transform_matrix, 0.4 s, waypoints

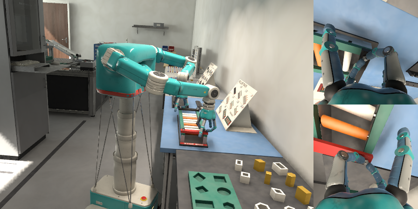R 560 -211 77, 0 0 -100, 98 -18 0, 9, tips 0 -12 110, 85 0 117, 0 11 109, -85 0 117. L 334 151 75, 1 0 -100, -98 18 -1, 9, tips 0 11 110, 83 0 118, 0 -11 109, -80 0 119. Base. Camera 697 -1468 559, -30 91 -27, 94 33 6
right matrix: 0.181 0.983 -0.005 0.560 0.983 -0.181 -0.001 -0.211 -0.002 -0.005 -1.000 0.077; gripper: 0.009; thumb: 0.000 -0.012 0.110; index: 0.085 0.000 0.117; middle: 0.000 0.011 0.109; ring: -0.085 0.000 0.117
left matrix: -0.179 -0.984 0.008 0.334 -0.984 0.179 -0.002 0.151 0.000 -0.009 -1.000 0.075; gripper: 0.009; thumb: 0.000 0.011 0.110; index: 0.083 0.000 0.118; middle: 0.000 -0.011 0.109; ring: -0.080 0.000 0.119
base: 0.000 0.000 0.000

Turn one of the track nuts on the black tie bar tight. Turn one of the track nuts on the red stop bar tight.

right matrix: 0.797 0.603 -0.007 0.561 0.603 -0.797 0.002 -0.210 -0.005 -0.005 -1.000 0.076; gripper: 0.012; thumb: 0.000 -0.014 0.110; index: 0.086 0.000 0.116; middle: 0.000 0.013 0.109; ring: -0.087 0.000 0.115
left matrix: -0.801 -0.598 0.007 0.333 -0.598 0.801 -0.001 0.152 -0.005 -0.004 -1.000 0.075; gripper: 0.012; thumb: 0.000 0.013 0.110; middle: 0.000 -0.013 0.109; ring: -0.083 0.000 0.118
